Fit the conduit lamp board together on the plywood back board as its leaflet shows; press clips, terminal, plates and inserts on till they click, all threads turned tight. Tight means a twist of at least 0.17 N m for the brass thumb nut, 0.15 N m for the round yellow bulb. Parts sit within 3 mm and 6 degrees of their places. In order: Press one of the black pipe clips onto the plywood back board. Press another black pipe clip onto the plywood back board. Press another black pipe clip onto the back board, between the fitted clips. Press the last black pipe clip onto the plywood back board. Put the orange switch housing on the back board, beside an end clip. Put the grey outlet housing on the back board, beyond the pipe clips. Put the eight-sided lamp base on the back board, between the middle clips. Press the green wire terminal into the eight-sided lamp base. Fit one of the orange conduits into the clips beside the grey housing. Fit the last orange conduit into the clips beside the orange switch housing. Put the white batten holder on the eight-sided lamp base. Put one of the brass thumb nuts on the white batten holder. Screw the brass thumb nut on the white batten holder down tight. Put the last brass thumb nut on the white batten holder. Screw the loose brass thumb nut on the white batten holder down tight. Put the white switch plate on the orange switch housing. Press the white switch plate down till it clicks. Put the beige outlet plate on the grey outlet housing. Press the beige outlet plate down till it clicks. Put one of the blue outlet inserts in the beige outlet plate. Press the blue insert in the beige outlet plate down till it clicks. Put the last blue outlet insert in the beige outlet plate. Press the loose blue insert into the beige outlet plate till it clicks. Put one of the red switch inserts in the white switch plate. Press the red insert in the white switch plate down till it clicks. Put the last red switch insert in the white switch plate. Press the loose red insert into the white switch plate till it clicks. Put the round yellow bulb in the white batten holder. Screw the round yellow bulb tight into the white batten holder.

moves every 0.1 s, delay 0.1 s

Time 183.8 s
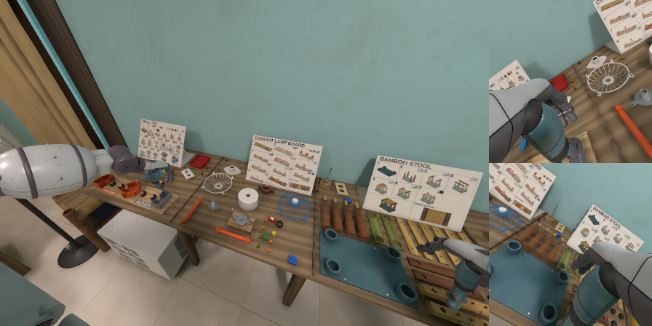C537 R638633299500600500534500594119t521486652i530630654m506630654e661546167 L407643399500600501468500405031t521468653i534417654m509416654e336549285

L551501482499513500500i500499500
L551501482499513500500
L551500483500512499500
L551500483500513499500
L550500482499513500500e511501522
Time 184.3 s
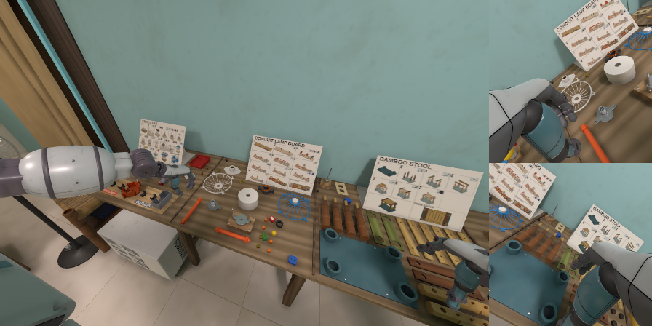C537 R638633299500600500534500594119t521486652i530630654m506630654e661546167 L432643390500600500448500414032t521468653i534416654m509416655e339550292

L551500482499512500500e513499525
L551499483500512499500
L551501482500513499500
L551500482500513499500
L550500482499512500500
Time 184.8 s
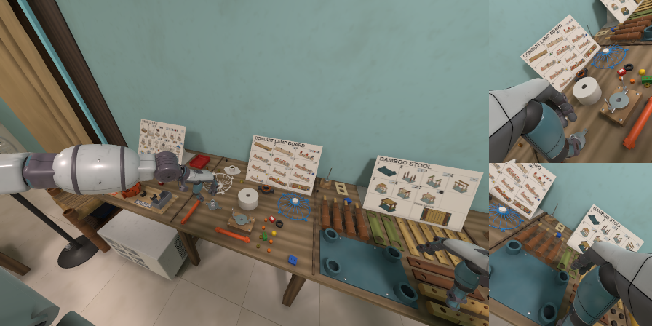C537 R638633299500600500534500594119t521486652i530630654m506630654e661546168 L460643380500600501429500430032t521469653i534416654m509416655e346550305

L550501482499512500500e523501531
L551500482500513500500e525500532
L551499482500513499500e528501532
L550501482499512499500e530502532
L551499483500512499500
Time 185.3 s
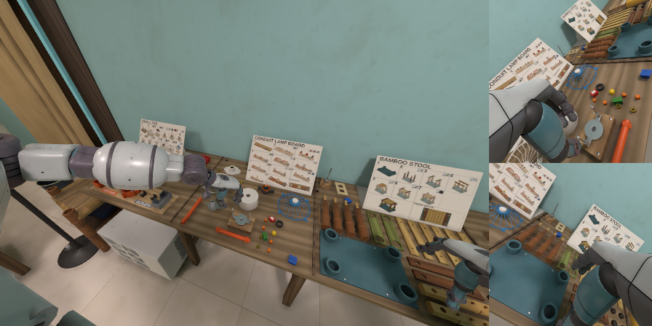C537 R638633299500600500534500594119t521486652i530630654m506630654e661546167 L490643369500600500413500450032t521469653i534416654m509416655e363552326

L550501482500513500500
L549506482500513500500
L548513483500512499500e540507529
L542525485500512499500e540510526
L535535488500512500500e537515522
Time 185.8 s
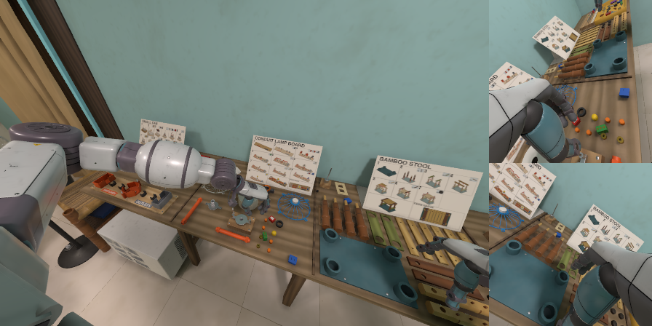C537 R638633299500600500534500594119t521486652i530630654m506630654e661546168 L516649360500600500404500472032t521468653i534416654m509416655e384555343

L523544492500512500500e531518516
L513547496500512499500e524518511
L505538499500508499500e515514506
L500529499500504499500e509511503
L499513500501502499500
